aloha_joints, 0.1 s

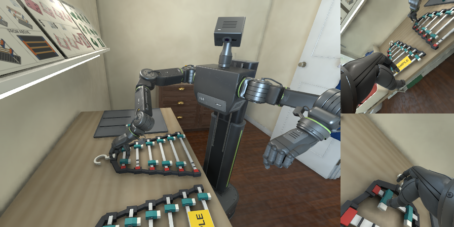R joints 92 12 -116 75 54 -72 105, 640 -74 48, 7 -6 -100, 88 -47 9, 36, tips 12 6 105, 13 72 105, 6 37 62, -9 34 55, -18 33 50. L joints 100 104 -84 119 105 -69 -16, 382 414 223, 0 0 -100, -86 50 0, 14, tips 12 -21 105, 13 -58 105, 6 -36 62, -8 -34 55, -18 -33 50. Torso joints 692. Base. Camera 823 479 523, -59 -69 -42, -77 63 4
[1.743, 1.820, -1.474, 2.069, 1.828, -1.201, -0.282, 0.17, 0.012, -0.021, 0.105, 0.013, -0.058, 0.105, 0.006, -0.036, 0.062, -0.008, -0.034, 0.055, -0.018, -0.033, 0.050, 1.605, 0.210, -2.023, 1.304, 0.945, -1.264, 1.834, 0.45, 0.012, 0.006, 0.105, 0.013, 0.072, 0.105, 0.006, 0.037, 0.062, -0.009, 0.034, 0.055, -0.018, 0.033, 0.050, 0.692, 0.000, 0.000, 0.000]

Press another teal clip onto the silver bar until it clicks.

[1.743, 1.821, -1.473, 2.069, 1.829, -1.202, -0.282, 0.17, 0.012, -0.020, 0.105, 0.013, -0.058, 0.105, 0.006, -0.036, 0.062, -0.008, -0.034, 0.056, -0.018, -0.033, 0.049, 1.608, 0.202, -2.058, 1.263, 0.920, -1.221, 1.847, 0.45, 0.012, 0.006, 0.105, 0.013, 0.073, 0.105, 0.006, 0.037, 0.062, -0.009, 0.034, 0.055, -0.018, 0.033, 0.049, 0.692, 0.000, 0.000, 0.000]
